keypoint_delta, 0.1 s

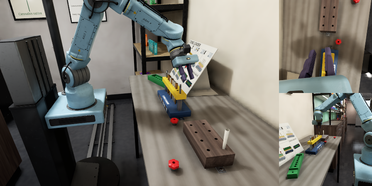R 176 230 658, 21 82 -53, -93 0 -37, 25. Base. Camera 428, -2 40 91, 100 4 0

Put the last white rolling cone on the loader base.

R512501446501500499501500499 B500500500
